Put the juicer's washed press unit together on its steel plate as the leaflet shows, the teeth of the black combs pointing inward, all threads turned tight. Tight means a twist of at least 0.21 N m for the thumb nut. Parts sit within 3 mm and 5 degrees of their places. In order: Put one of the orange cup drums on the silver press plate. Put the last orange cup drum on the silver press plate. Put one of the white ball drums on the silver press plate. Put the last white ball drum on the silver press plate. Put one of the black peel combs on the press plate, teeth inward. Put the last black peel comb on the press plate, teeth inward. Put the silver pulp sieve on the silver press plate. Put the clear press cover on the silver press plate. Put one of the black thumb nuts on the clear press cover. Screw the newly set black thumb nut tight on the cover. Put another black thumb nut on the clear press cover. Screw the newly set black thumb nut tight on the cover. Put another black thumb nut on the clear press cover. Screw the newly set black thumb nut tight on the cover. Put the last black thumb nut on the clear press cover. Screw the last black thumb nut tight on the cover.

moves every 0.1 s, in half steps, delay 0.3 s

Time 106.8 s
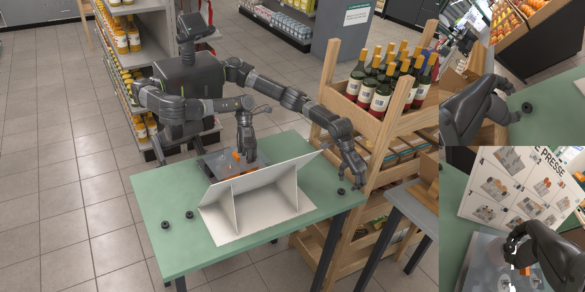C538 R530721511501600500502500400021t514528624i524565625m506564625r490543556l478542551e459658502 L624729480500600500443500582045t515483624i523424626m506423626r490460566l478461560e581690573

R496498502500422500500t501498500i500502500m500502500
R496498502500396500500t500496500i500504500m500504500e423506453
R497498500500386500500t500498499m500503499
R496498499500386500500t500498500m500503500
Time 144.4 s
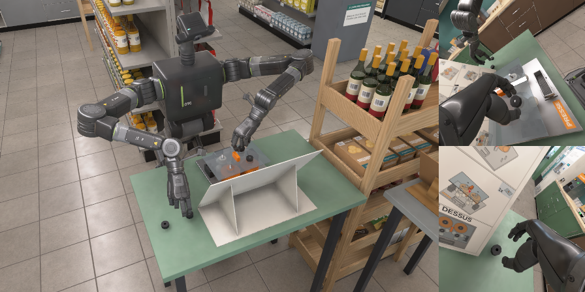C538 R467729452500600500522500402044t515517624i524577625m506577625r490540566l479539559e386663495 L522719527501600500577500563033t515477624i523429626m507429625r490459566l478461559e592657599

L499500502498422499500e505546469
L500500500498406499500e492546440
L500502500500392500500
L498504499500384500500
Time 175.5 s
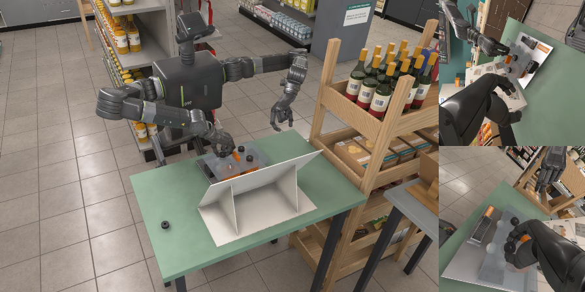C538 R502721516500600500598500521021t515529624i524565625m506566625r490543556l478542551e411636499 L567703539526588459591491540045t515483624i524424625m506423625r490460566l479461559e596672638

R494498501500538500500
R496498502500542500500e486530475
R497498500500562500500
R497498500500584500500t502514496i498491498m500491497
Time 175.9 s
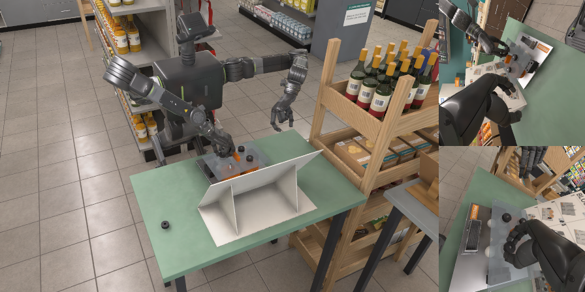C538 R502721516500600500600500492021t516529624i524565625m506566625r490543556l478542551e417624507 L568703539526588459591492540045t515483624i524424625m506423625r490460566l479461559e596672638

R499498502500600500500
R499498502500608500500t501515496i498490497e591492515
R499498502500612500500t501514496e602496520 L499498502
R497498500500614500500t501513496i498492497m500492497e601510517
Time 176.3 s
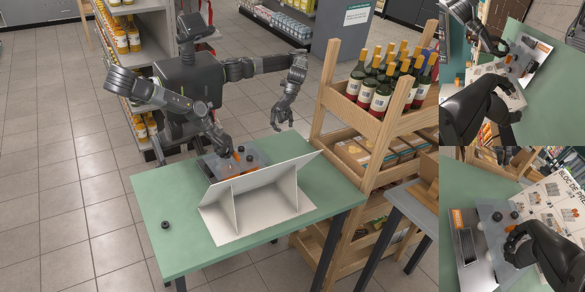C538 R502721516500600500585500448021t516530624i524566625m506566625r490543556l478542551e421630503 L567703539526588459591491540045t515483624i524424625m506423625r490460566l479461559e596672638

R497498500500602500500t501507498i499496499m500497499
R496498502500584500500t501500500i500501500m500501500
R496498502500538500500t500499500i500501500
R496498502500484500500t500499500i500502500m500502500
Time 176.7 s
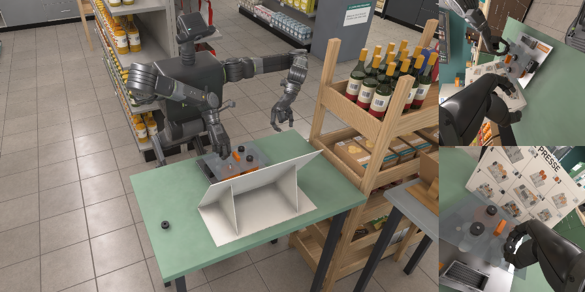C538 R502721516500600500525500403021t516529624i524565625m506566625r490543556l478542551e440630507 L568703539526588459591492540045t515483624i524424625m506423625r490460566l479461559e596672638

R496496499500434500500t500498500i500502500m500502500
R496492499500402500500t500497500i500503500m500503500e411498472
R497490500500388500500t500497500i500503500e391506469
R497488500500382500500e381516470
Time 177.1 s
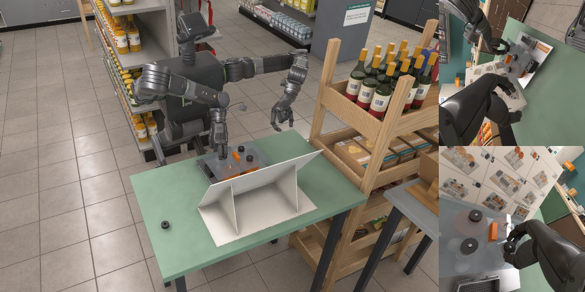C538 R502721516500600500511500401025t516527624i524567625m506568625r490543556l478542551e439631506 L568703539526588459591492540045t515483624i524424625m506423625r490460566l479461559e596672638

R497490500500388500500t500498500r500499504l501498502e391522477
R497492500501404498500i500501500r500499503l500499503e420512491
R497496500501416498500t499499500m501500500r500498507l501498506e449496505
R498496499501424498500r500499504l500500504
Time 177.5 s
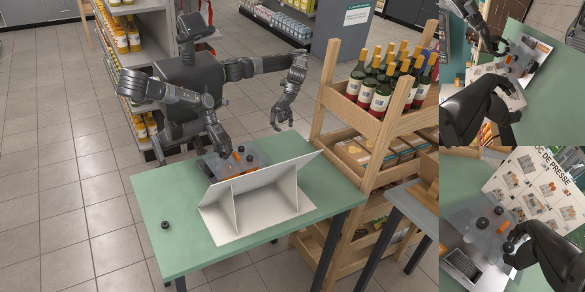C538 R501719516499600500577501436031t516524624i524570625m506571625r490543556l478542551e418633500 L567703539526588459591491540045t515483624i524424625m506423625r490460566l479461559e596672638

R500498497500436497500l500500502
R500498497500442497500r500500502l500500502e474540478
R498498499498444499500e472582460
R497498498500438500500r500500502e474614451
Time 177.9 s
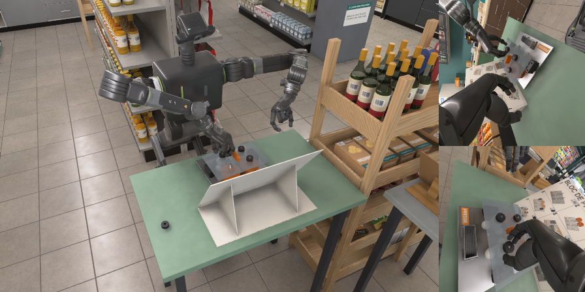C538 R501719517499600500599501488033t515523624i524571625m506571625r490541562l478540557e410633501 L568703539526588459591491540045t515483624i524424625m506423625r490460566l479461559e596672638

R497500498500426500500r500500502l500500501e487630453
R497500500501418498500e508636462
R497500500500406500500e536620472
R498500499500394500500l501499501
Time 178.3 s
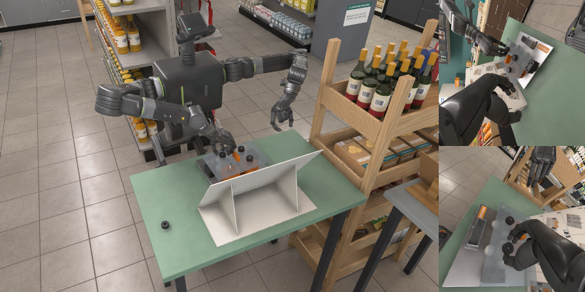C538 R502719516499600500596501529033t515523624i524571625m507571625r490541564l478540558e406653492 L567703539526588459591491540045t515483624i524424625m506423625r490460566l479461559e596672638

R500504500500384500500
R500508503500382500500m500499500
R499508502500380500500t500504500i500495500m500495500e608516508
R499504502498380499500e610502516
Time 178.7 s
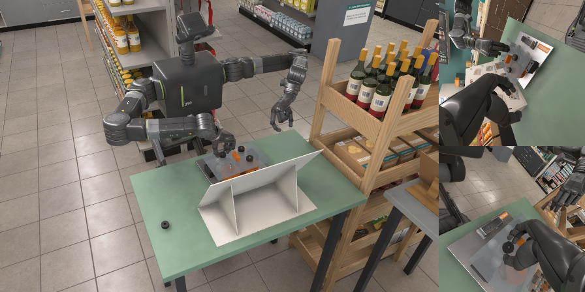C538 R502719516499600500556500583033t515523624i524571625m507571625r490541565l479539559e417672488 L567703539526588459591491540045t515483624i524424625m506423625r490460566l479461559e596672638

R499502502498394499500t500504500i500495500m500495500
R497500500497416500500t500504500i500496500m500500499
R497500500499460502500t500506499i499497500m500497499
R497498500499512502500t501516495i498493498m499493497r500500498l500500498e494492498
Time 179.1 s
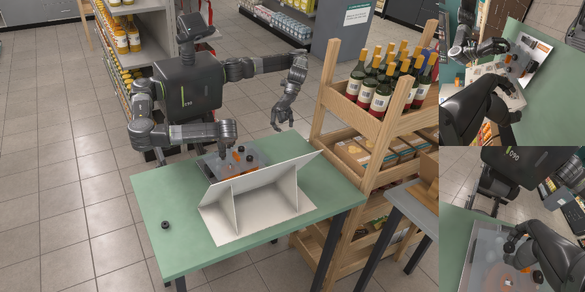C538 R502721516501600501477500597026t515526624i524567625m506567626r490541566l479539560e437675491 L568703539526588459591491540045t515483624i524424625m506423625r490460566l479461559e596672638

R496498499500562500500t502525491i498488496m499488495r500500497
R496498499498594499500t502523492i498489496m499490496l501500497e421496482
R494498501498610499500t503521493i499488496m500489496r500500497
R494498501500616500500t503520494r500500497l501501497e397490489
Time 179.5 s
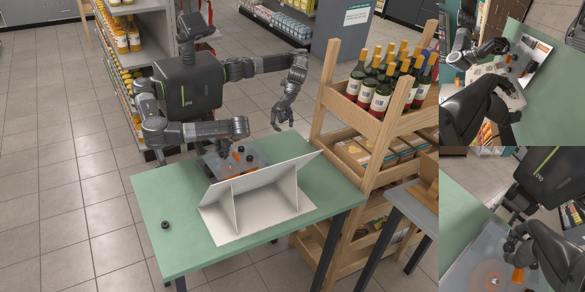C538 R502721516500600500462500593022t515528624i523565625m506565625r490541565l479539559e437675491 L568703539526588459591491540045t515483624i524424625m506423625r490460566l479461559e596672638

R496498502500616500500i499489497m500490497
R496498502500614500500t503518494i498490497r500500497l500500498e404470502
R496498502501610498500t503517495i498491498m500492497l500500498
R496498502500598497500t503515496i498492498r500501497l500500498e439440512
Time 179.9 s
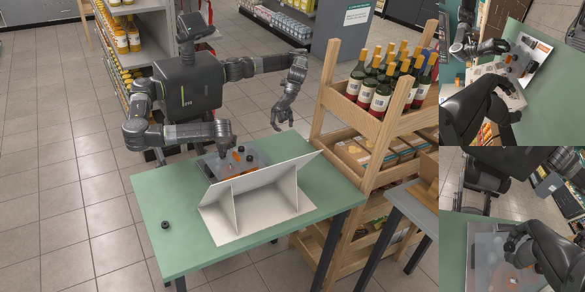C538 R502721516500600500526500596021t514529624i524565625m506564624r490541561l479539556e423674488 L568703539526588459591491540045t515483624i524424625m506423625r490460566l479461559e596672638

R496498502500588497500t503514496i499493498m500493498l500501498
R496498502500580500500t503513497
R496498502500576500500t503512497m499494498r499501499l500501499
R496498502500572500500i499493498r499501499l500501499e511440515
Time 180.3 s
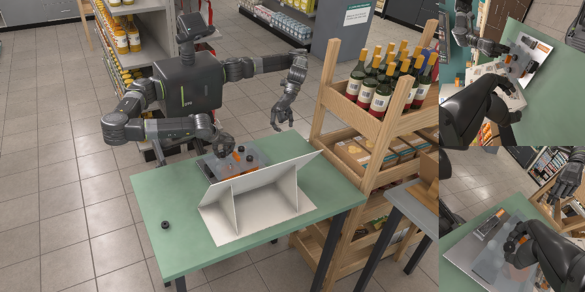C538 R502721516500600500588501547021t514529624i524565625m506564625r491541558l479540553e405663490 L567703539526588459591491540045t515483624i524424625m506423625r490460566l479461559e596673638

R495500504500576500500t502511497i499494498
R496498505500580500500m500494498r500501499l500501499
R498498503498582499500t502512497i499493498
R498498503498594499500t502514496i499492498m500492497e575480503
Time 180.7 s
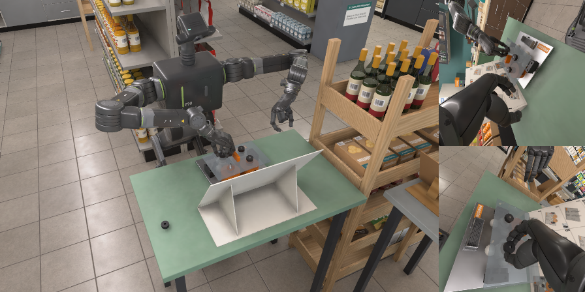C538 R502721516499600500600501496022t515528624i524565625m506565625r490542557l478541551e406652492 L568703539526588459591491540045t515483624i524424625m506423625r490460566l479461559e596672638

R498498503500606500500t503515496
R499498502500614500500i498491498e619472518
R499498502499614502500
R499498502499616502500
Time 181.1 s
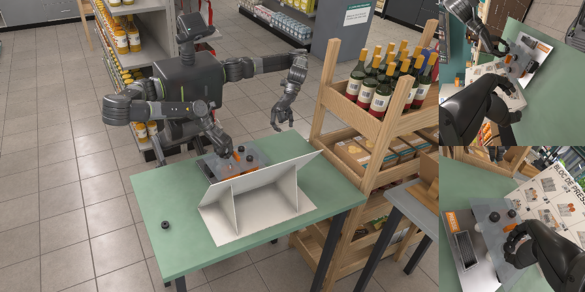C538 R502721516500600501579500439021t515529624i524566625m506565625r490543556l478542551e419649493 L567703539526588459591491540045t515483624i524424625m506423625r490460566l479461559e596672638

R499498502499614502500t502512497i499494498m500495498e609502531
R499498502499598502500t501505499i500498499m500498499
R499498502499574502500t500499500i500501500m500501500
R499498502499544502500i500501500m500501500
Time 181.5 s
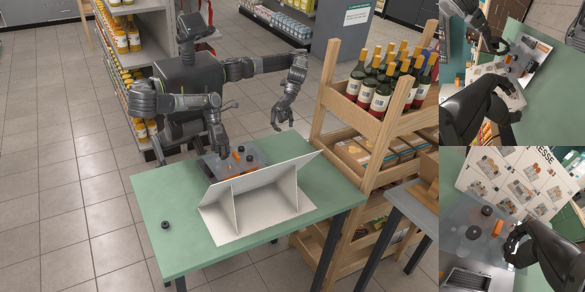C538 R502721516500600501522501402021t515528624i523565625m506564625r490543556l478542551e436647496 L568703539526588459591491540045t515483624i524424625m506423625r490460566l479461559e596672638

Rt501498500i500502500m500501500
R497498500500504500500t501498500i500502500m500502500
Rt501496500i500504500m500504500
Rt500497500m500503500
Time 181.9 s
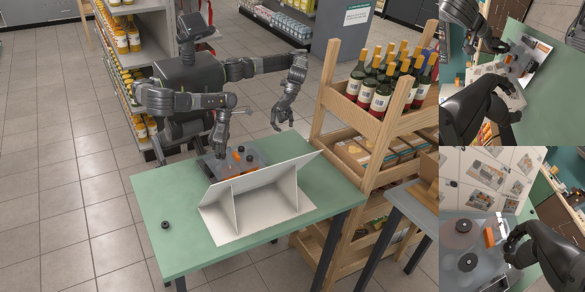C538 R502721516500600500467500405025t514526624i524567625m506566625r490543556l478542551e448648500 L568703539526588459591491540045t515483624i524424625m506423625r490460566l479461559e596672638

Rm500502500r500500503l500499503
R497498500500496500500m500501500r500499504
R497498500500486500500m500501500r500498507l501498506
R497498500500470500500l500499503
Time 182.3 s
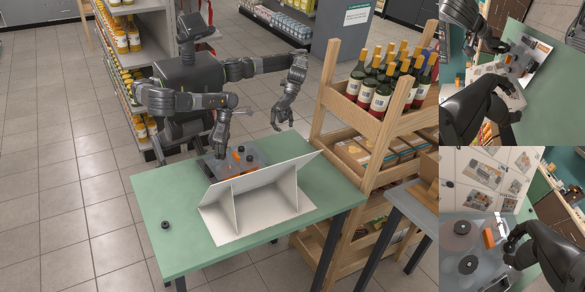C538 R502721516500600500467500406032t515523624i524571625m506570625r490543556l478542551e448648500 L568703539526588459591491540045t515483624i524424625m506423625r490460566l479461559e596672638

R497498500500452500500r500500503l500500503
R496498502500428500500r500500502l500500502e452490487
R494496501500404500500r500500502
R496492499501384498500e392498475
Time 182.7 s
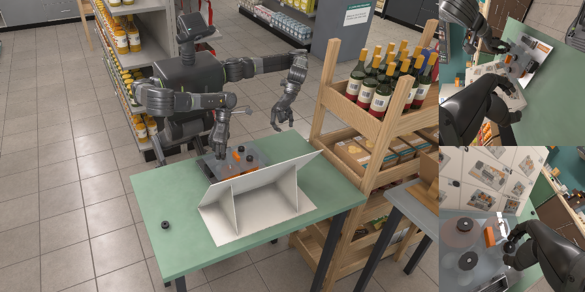C538 R502721516500600500481500402033t515523624i524571625m506571625r490541563l478540556e445648499 L568703539526588459591491540045t515483624i524424625m506423625r490460566l479461559e596672638

R496490499501378498500r500500502l501500501e372506475
R496488499501382498500r500499501e376516483
R497490500500392497500e391524489
R498494499500402497500l500499501e416510500
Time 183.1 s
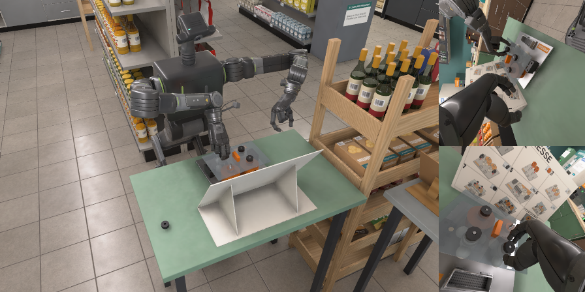C538 R502720516499600501548501412033t515523624i524571625m506571625r490541565l478540558e425647494 L568703539526588459591492540045t515483624i524424625m506423625r490460566l479461559e596672638

R498498499501412498500
R498496499501420498500
R500496497501428498500
R500498497501428498500
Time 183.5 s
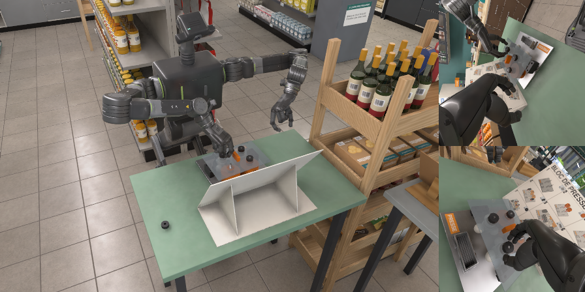C538 R501719516499600500595501468033t515523624i524571625m506571625r490540566l479539559e407649493 L567703539526588459591491540045t515483624i524424625m506423625r490460566l479461559e596672638

R500498497500428500500e495570479
R498500499498424499500e505602476
R497500500500422500500e521616478
R498500499500406500500e549606484
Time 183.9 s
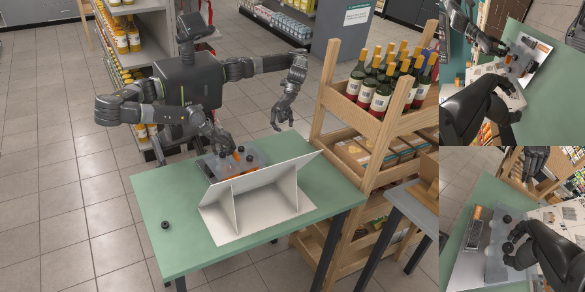C538 R502719516500600500598500519033t515523624i524571625m506571625r490540566l479539559e404657491 L568703539526588459591491540045t515483624i524424625m506423625r490460566l479461559e596672638

R498502499500386500500
R500506500500376500500
R500506503500374500500t500503500i500497500m500498500
R500508503500374500500t500505500i500495500m500495500e615506513
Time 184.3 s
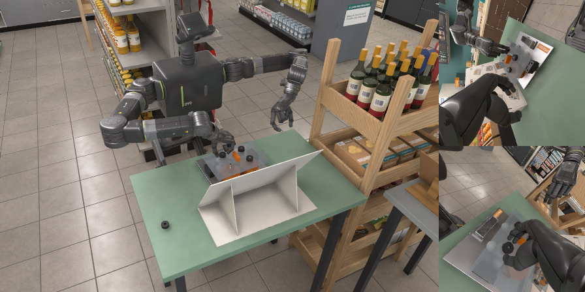C538 R502719516499600500571501571033t515523624i524571625m506571625r490540566l479539559e413677488 L567703539526588459591491540045t515483624i524424625m506423625r490460566l479461559e596672638

R499504502498378499500e613494519
R497502500498396499500t500504500i500495500m500495500e590476519
R497500500497426500500t500504499i500498499m500499499e563454516
R498498499497480500500t500514496i499494498m500495498r500501498l500500498e518450506
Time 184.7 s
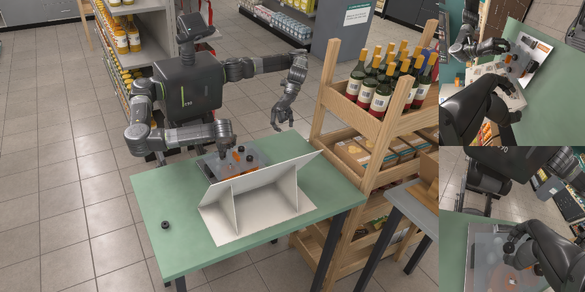C538 R502721516500600501491499600027t515526624i524568625m506568625r490540566l479539559e435680490 L568703539526588459591491540045t515483624i524424625m506423625r490460566l479461559e596672638

R498498499497532500500t501524492i498490497m500491496r500500497l501500497
R496498499497576500500t501525491i498488496m500489495r500500497
R496498499499602502500t502525491i498487496m499487495r500500497l501501497
R496498499500614500500r500500497
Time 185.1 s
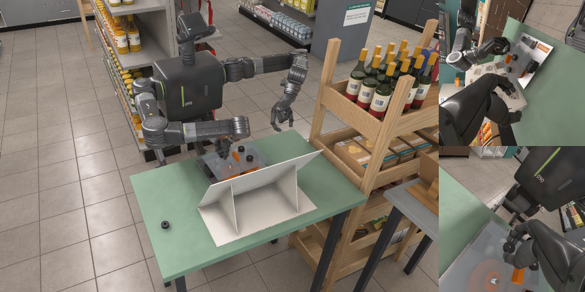C538 R502721516500600501456500590022t516528624i524565625m506565625r490540565l478539558e439673491 L568703539526588459591491540045t515483624i524424625m506423625r490460566l479461559e596672638

R497498500498616499500t503523492m500488496r500500497l500500498e396490490
R497498500498616499500t502522493i499489497m500489496r500500497l500500498
R497498500498614499500t502520493i499490497l500500498e405464504
R497498500500606497500t502519495i499491498m500490497r500501497l500501498e427446511
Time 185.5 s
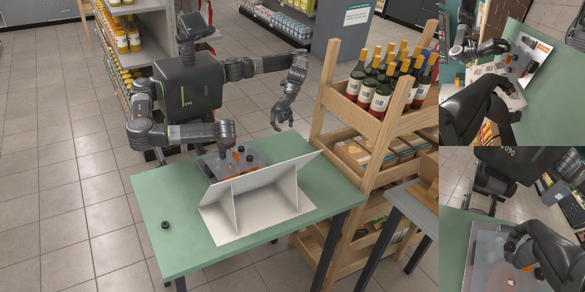C538 R502721516499600500524500597020t515529624i523564625m505565624r490540561l479540555e421674488 L567703539526588459591491540045t515483624i524424625m506423625r490460566l479461559e596672638

R497498500500598497500t502517495i498492498m500491497l500501498e451406519 Le501498498
R497498500501588498500t502515496i498493498m500492497e480386527
R497498500500576500500t502514496i499494498m499494498r499501499l500501499
R497500500502568501500t503512497l500501499
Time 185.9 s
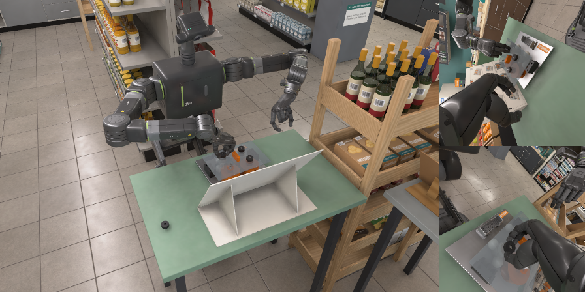C538 R502721516500600500585501553021t515529624i524564625m506565625r490541558l479540553e406662490 L567703539526588459591491540045t515483624i524424625m506423625r490460566l479461559e596672638

R497498500502566501500t503511497i499494498r500501499e512464511
R496500502500572500500t502507498i499496499m500495498r500502499
R496498502500578500500t502509498
R497498500500584500500t502511497i499494498m500493497
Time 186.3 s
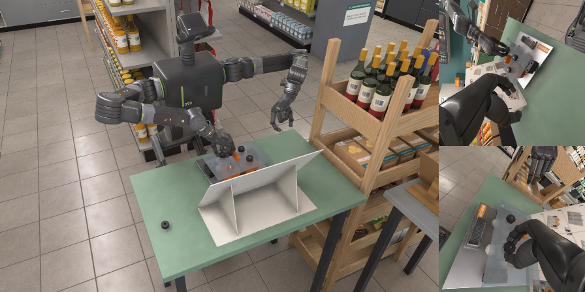C538 R502721516500600500600500510021t515529624i524565625m506566625r490541557l478541551e406649494 L568703539526588459591492540045t515483624i524424625m506423625r490460566l479461559e596672638

R499498502500596500500t502515496i499491498m500490497
R499498502499608502500t502517495i498490497m500490496e604480510
R499498502500614500500t502518494i498489497m499489496e619476520
R499498502500614500500i498490497
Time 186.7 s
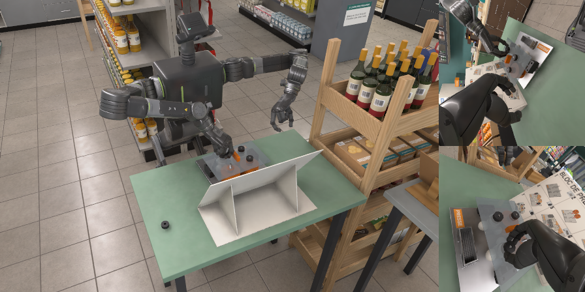C538 R502721516500600501587500451022t516529624i524565625m506566625r490543556l478542551e415646494 L568703539526588459591491540045t515483624i524424625m506423625r490460566l479461559e596672638

R499498502500614500500t502517495i499491498m499490497e615492533
R497498500499612502500t501512497i499494499m500494498
R497498500499592502500t500504499i500498499m500498499
R497498500500564500500t500499500i500501500m500501500
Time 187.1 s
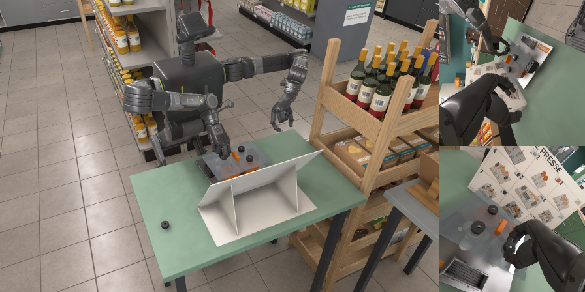C538 R502721516500600501528500404021t516529624i524565625m506565625r490543556l478542551e438642499 L568703539526588459591491540045t515483624i524424625m506423625r490460566l479461559e596672638

R497498500500512500500t500499500i500501500m500501500
R496498502500462500500t500498500i500502500m500502500e480488497
R496498502500420500500t501498500i500503500m500502500
R494496501501396498500t500497500i500503500m500503500
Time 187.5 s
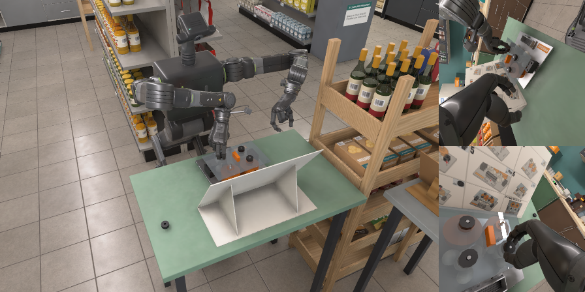C538 R502721516500600500472500404024t515527624i524566625m506566625r490543556l478542551e447644502 L568703539526588459591491540045t515483624i524424625m506423625r490460566l479461559e596672638

R496492499501386498500e393502471
R496490499500384500500r500499501l500500501e383510474
R497488500500384500500i500501500r500498502l500499502e383518481
R497492500501388498500r500499504l500499503e388524487
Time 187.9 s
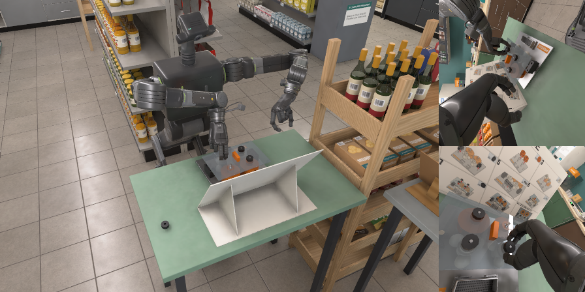C538 R502721516500600500528500404029t516525624i524569625m506569625r490543556l478542551e432642497 L568703539526588459591491540045t515483624i524424625m506423625r490460566l479461559e596672638

R498492499500402497500t499499500m501501500r500497504l501498506e414508499
R498496499501414498500i500501500r500499506e442500505
R500496500501422498500l500500503
R498498499501428498500r500501503l500500502
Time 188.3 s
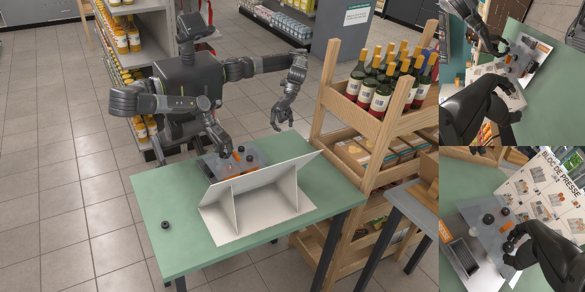C538 R501720516499600500588501452031t516524624i524570625m506570625r490541559l478541553e411645494 L567703539526588459591491540045t515483624i524424625m506423625r490460566l479461559e596672638

R500498497500432497500r500500502e479538487
R500498497501432498500r500500502e485572477
R498498499500426500500l501500501e497608470
R497500498500414500500r500500501e516620472
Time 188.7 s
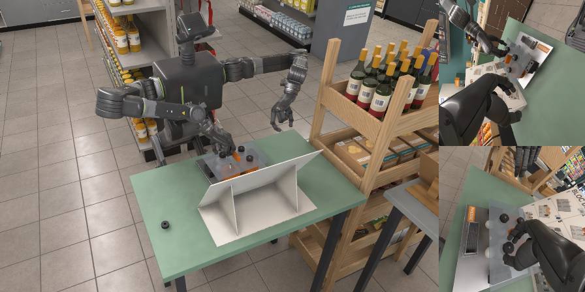C538 R501719516499600500600501503033t515523624i524571625m507571625r490541564l478540558e405648494 L568703539526588459591492540045t515483624i524424625m506423625r490460566l479461559e596672638

R497500498500406500500
R498502499500396500500
R499502502498388499500
R500506503501384498500
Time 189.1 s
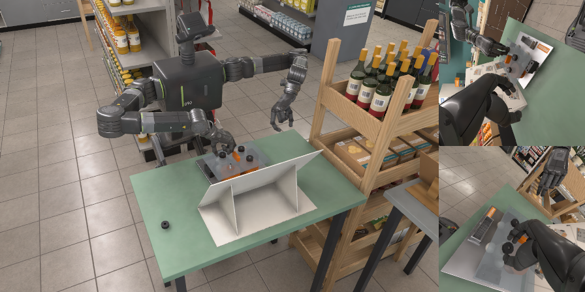C538 R502719516499600500584501554033t515523624i524571625m507571625r490540566l479539559e408669489 L567703539526588459591491540045t515483624i524424625m506423625r490460566l479461559e596672638

R499508502500384500500e602516506
R499506502500386500500e607492514
R497502500497390500500t500503500i500496500m500496500
R499500502497408500500t500505500i500495500m500495500e577488520
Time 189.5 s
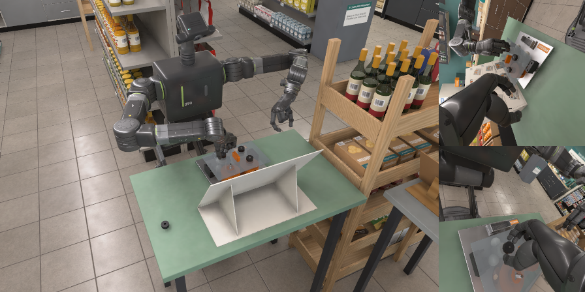C538 R502720516500600501523499597033t515523624i524571625m507571625r490540566l479540559e426676488 L568703539526588459591491540045t515483624i524424625m506423625r490460566l479461559e596672638

R497500500497434500500i500495500m500495500
R497498498499464502500t500504500i500496500m500496500
Rt500505499i499497499m500498499
Rt501514496i499493498m499494497r500500497l500500498
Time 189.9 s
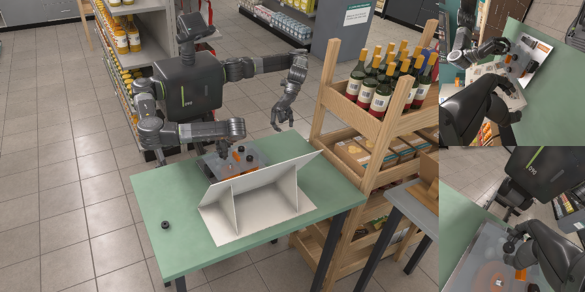C538 R502721516500600500456500590026t515526624i524567625m507567625r490540566l479540559e442674492 L568703539526588459591491540045t515483624i524424625m506423625r490460566l479461559e596672638

R497500500t501521493i498490497m499490496
Rt501519494r500500497l501500497
Rt501519494i498489497m500489496r500500497
R497498500498508499500r500500497l501501498
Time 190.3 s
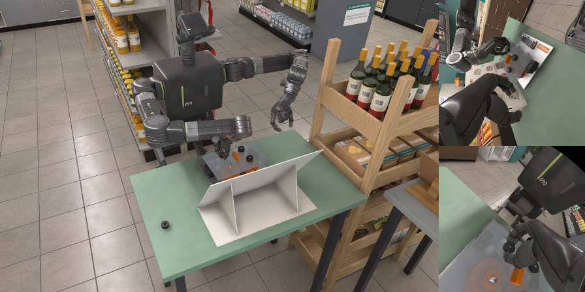C538 R502721516499600500447499585022t516529624i524565625m506566625r490540564l479540558e443674492 L568703539526588459591491540045t515483624i524424625m506423625r490460566l479461559e596672638

R497498500498530499500i499490497r500500497l500500498
R497498500500556497500t501518495m500490497r500500497l500500498e455500487
R497498500501584498500t501517495i499492498m500491497l500500498
R497498500500604500500t501515495r500501497l500501498e409496482
